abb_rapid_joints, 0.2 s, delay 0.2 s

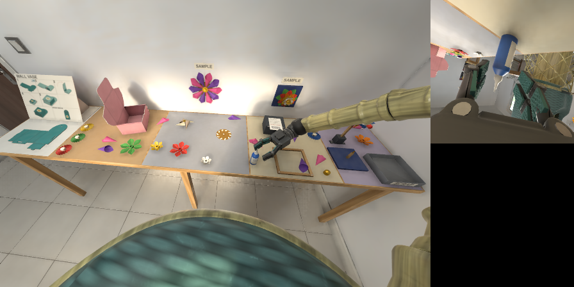R joints 115 29 26 96 13 -70 42, 631 -97 870, -58 71 -39, -77 -64 -2, 62. Torso joints 603. Base. Camera 126 19 1449, 65 16 -75, 25 -97 0
MoveAbsJ [114.8,28.8,26.5,96.5,13.0,-70.3,42.4], vmax, fine, tool0;
g_MoveTo 61.8;
Set_torso [603.0];
Set_base [0.0,0.0,0.0];

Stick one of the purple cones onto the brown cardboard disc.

MoveAbsJ [122.5,28.1,22.8,97.6,7.8,-73.1,44.3], vmax, fine, tool0;
